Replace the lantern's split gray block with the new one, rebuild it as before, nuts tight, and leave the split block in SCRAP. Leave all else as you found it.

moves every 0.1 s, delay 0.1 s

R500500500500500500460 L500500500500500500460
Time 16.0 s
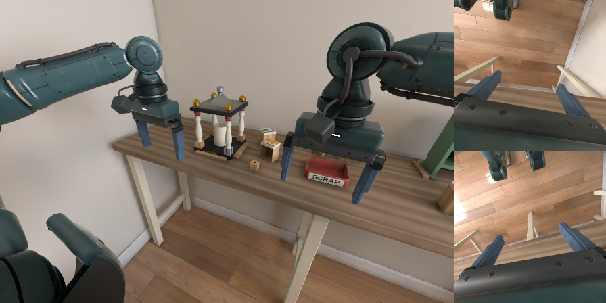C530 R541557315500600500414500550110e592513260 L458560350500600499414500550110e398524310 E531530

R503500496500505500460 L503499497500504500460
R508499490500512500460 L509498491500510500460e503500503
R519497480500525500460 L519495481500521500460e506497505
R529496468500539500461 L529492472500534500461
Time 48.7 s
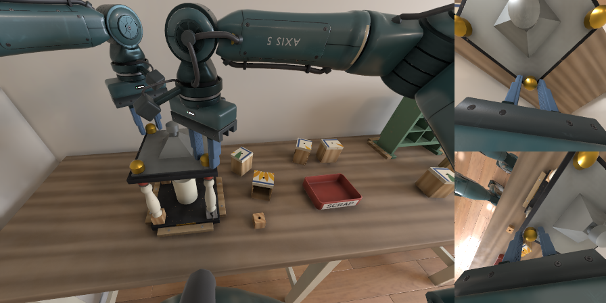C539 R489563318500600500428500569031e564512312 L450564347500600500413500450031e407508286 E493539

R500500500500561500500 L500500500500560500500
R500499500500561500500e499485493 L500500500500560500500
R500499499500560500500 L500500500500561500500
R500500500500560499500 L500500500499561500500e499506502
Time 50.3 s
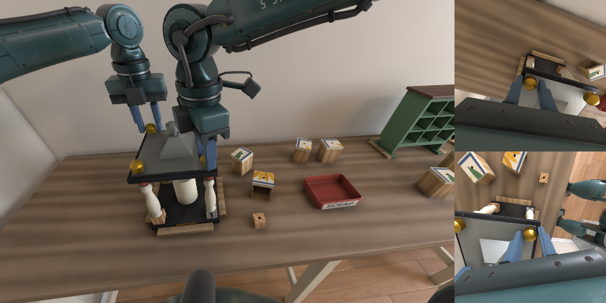C539 R489563318500600500547500412031e557486294 L450563347500600500598500520030e405519289 E493539

R500500499499443500500 L500501501500443500500e501494498
R500500500499439500500 L500501501500439499494
R500500500499439501494 L500501501501439500500
R500500500499439501500e507516512 L500501501500439500500e501493498
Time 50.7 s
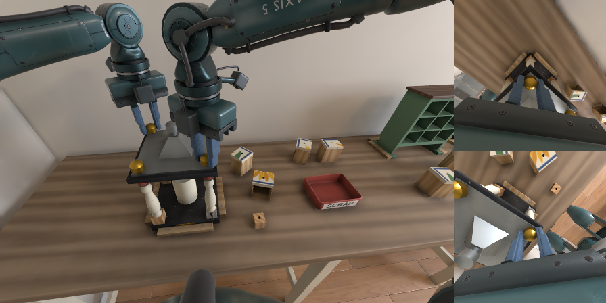C539 R489562318500600500587500452025e559492300 L450563347500600500571500571025e405518289 E493539

R500500500500439500500 L500501500500439500500
R500500500500439501500 L500501500501440500500e501491497
R500500500500440501500 L500501500500440500500
R500500500500440500500 L500501500500439500500
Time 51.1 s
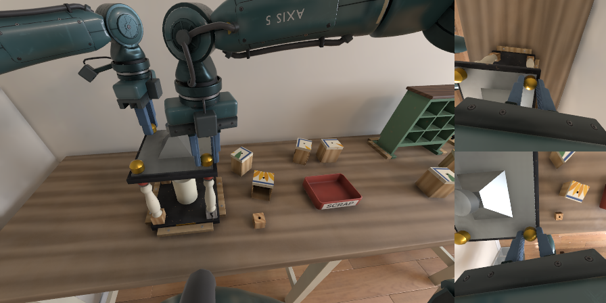C539 R489563318500600500592500539025e562499305 L450563347500600500489500599025e405515288 E493539

R500500500500439500500 L499501500500439500500e501494498
R500500500499439500500 L499501500500440500500
R500500500499440500500e501513507 L500501500500440500500e502491497
R500500500499440501500 L500501500501439500500
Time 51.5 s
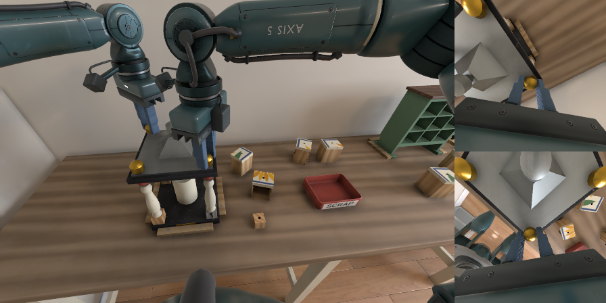C539 R489563318501600500527499596025e563506309 L450563347500600500415500553025e406512287 E493539

R500500500499439501500 L500501500501439500500e503490497
R500500500499440500500 L500501500500440500500
R500500500500440500500 L500501500500440500500e504491497
R500500500500439500500 L500500500500439500500
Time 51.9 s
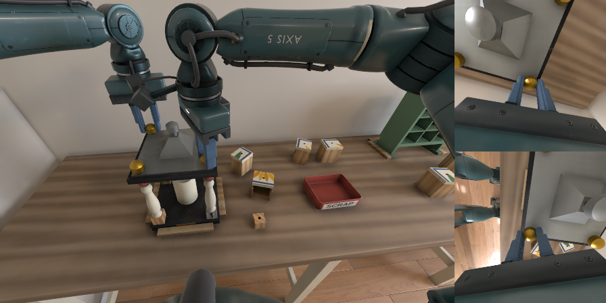C539 R489563318500600500451500587025e564512312 L450563347500600500402500478025e407509286 E493539

R500499500499439500500e499510503 L500499500500439500500e505490496
R500498500500440500500 L500498500501440500500
R500497500500440500500 L500498500501440500500e506489496
R500498500500440500500 L500498500501440500500
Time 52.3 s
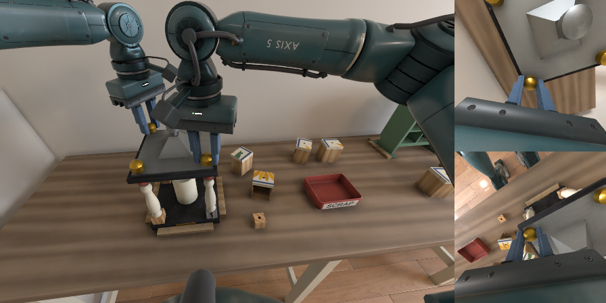C539 R489562318500600500400500505025e563517313 L450563347500600500467500406025e410504285 E493539

R500500500500439500500 L500499500500439500500e507488496
R500500500500443500500 L500500500500443499500
R500500500500465500500 L500499500501464500500
R500500500500487500500 L500500500500487500500
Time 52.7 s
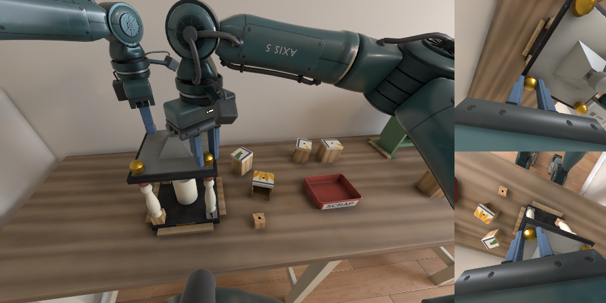C539 R489562318500600500432500427025e563522315 L450563347500600500551500414025e412500283 E493539

hold
hold
hold
hold
R500501500
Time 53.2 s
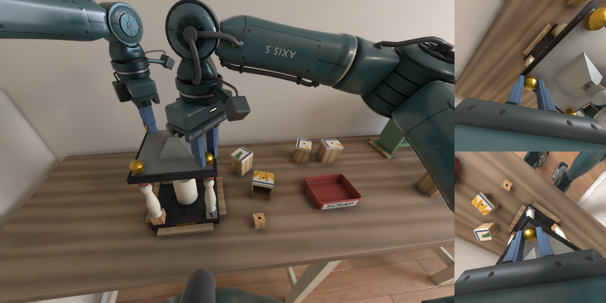C539 R489562318500600500441500419025e563522315 L450563347500600500561500421025e413499283 E493539

hold
hold
hold
R500491500 L500491500
R502482500 L499482500500503500500
